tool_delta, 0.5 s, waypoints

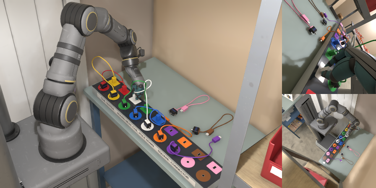R -11 921 1073, -16 98 -10, 53 0 -85, 0, tips 12 30 104, 13 48 105, 5 37 53. Base. Camera 1838, 1 65 76, 100 -1 0

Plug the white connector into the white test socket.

R500499507500503504499t503520492i504480491 B500500500
